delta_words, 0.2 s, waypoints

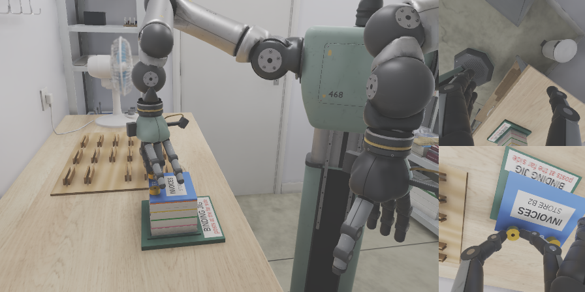R -154 359 785, 0 100 0, 56 0 -83, 18, tips 0 -17 145, 23 104 128, 0 19 146, -23 104 128. L 229 308 438, -1 100 -1, -74 -2 -67, 126, tips 0 73 145, 23 -71 147, 0 -71 147, -23 -71 147. Base. Camera 485, 1 34 94, 100 -3 0

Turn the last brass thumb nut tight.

R right 1 up 1 near 1 cw 29 close 15t500510496i500499500m500487496r500499501 L right 0 close 1t500500500i500500500m500501500r500500500 B500500500
